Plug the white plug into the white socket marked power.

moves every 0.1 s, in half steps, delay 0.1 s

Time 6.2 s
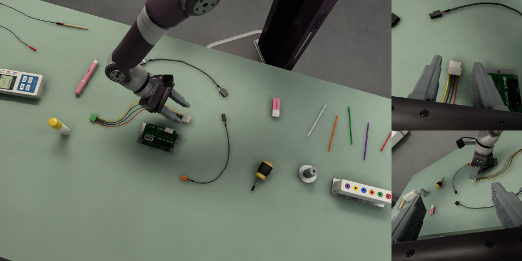C575 R491673409503521402409541506094e501593470 L492723323566569470458500409043e500637362

hold
hold
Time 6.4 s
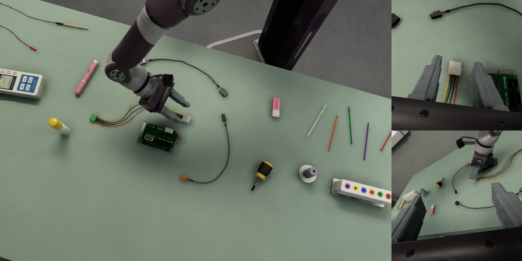C575 R491673409503521402409541506094e501593470 L492723324566569470458500409043e500636362

L508510497
L513520494501500502497
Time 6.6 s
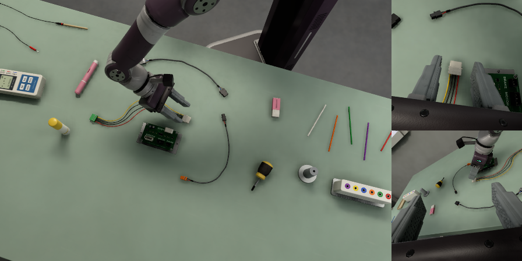C575 R491673409503521402409541506094e501593470 L492723324566569470458500409043e500636362

L513528494
L511530495498502501497
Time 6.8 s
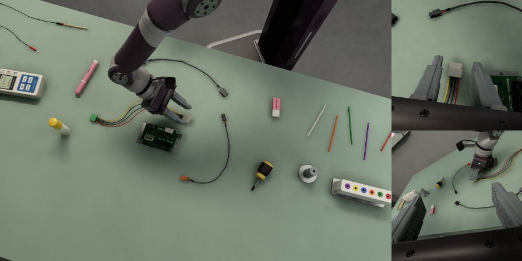C575 R491673409503521402409541506094e501593470 L493726323565570470458500409040e501638361

L508522497
L504512500
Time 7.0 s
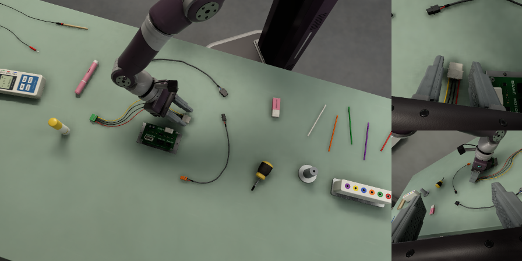C575 R491673409503521402409541506094e501593470 L494729322565569469458500409037e501641361

L501504502501500502500
L501500502
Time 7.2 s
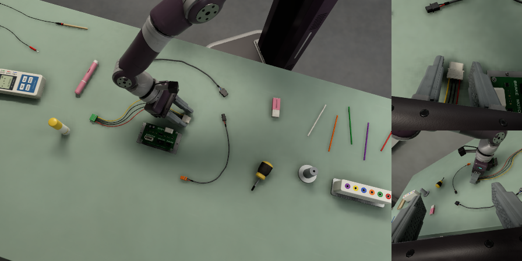C575 R491673409503521402409541506094e501593470 L494730322565570470458500409037e502642361

hold
L503498501500500500497
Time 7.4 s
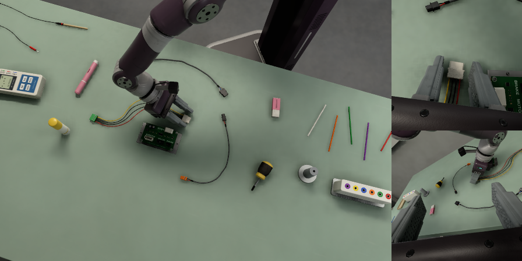C575 R491673409503521402409541506094e501593470 L494730322565570470458500409037e502642361

hold
L501498502500500500497
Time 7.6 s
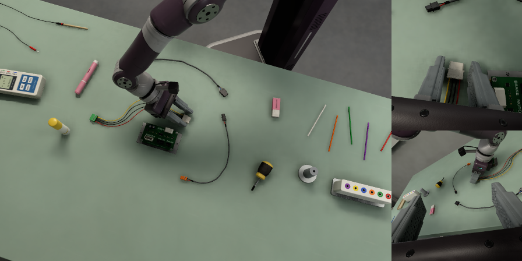C575 R491673409503521402409541506094e501593470 L494730322565570470458500409034e502642361

hold
L501498502500500500497
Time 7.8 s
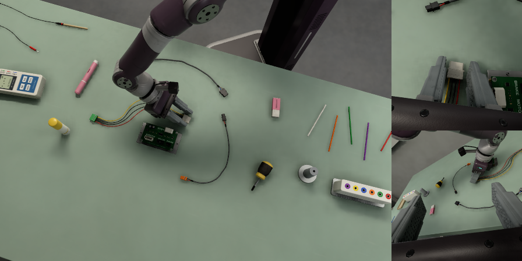C575 R491673409503521402409541506094e501593470 L494730322565570470458500409031e502642361

hold
L503498501500500500497
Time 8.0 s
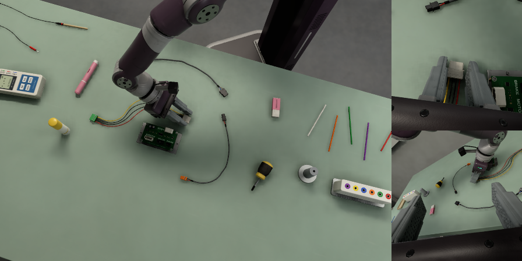C575 R491673409503521402409541506094e501593470 L494730322565570470458500409028e502643361

hold
L503498501500500500497
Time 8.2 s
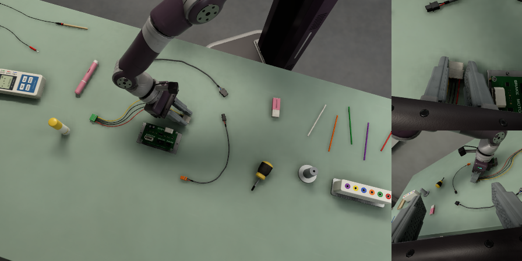C575 R491673409503521402409541506094e501593470 L494730322565570470458500409025e502643361

hold
L501498502498500501497
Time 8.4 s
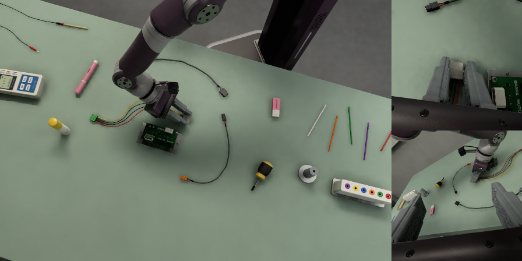C575 R491673409503521402409541506094e501593470 L494730322565570470458500409023e502643361

hold
L501498502500500500500
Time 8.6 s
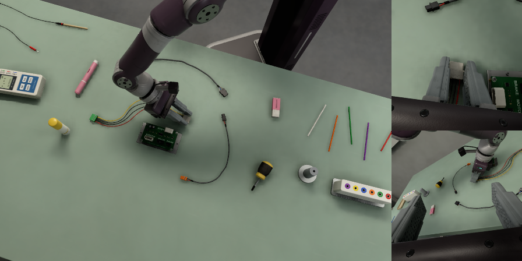C575 R491673409503521402409541506094e501593470 L494730322565570469458500409022e502642361

hold
hold
